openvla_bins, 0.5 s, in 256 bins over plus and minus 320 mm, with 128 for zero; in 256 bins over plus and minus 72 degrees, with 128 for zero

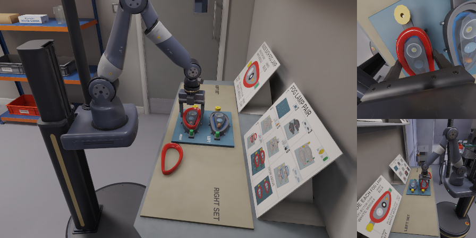R 61 -17 1116, 3 84 53, 98 9 -19, 82. Base. Camera 625, -1 -85 -52

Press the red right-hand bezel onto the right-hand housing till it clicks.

128 125 126 128 128 128 163 128 128 128
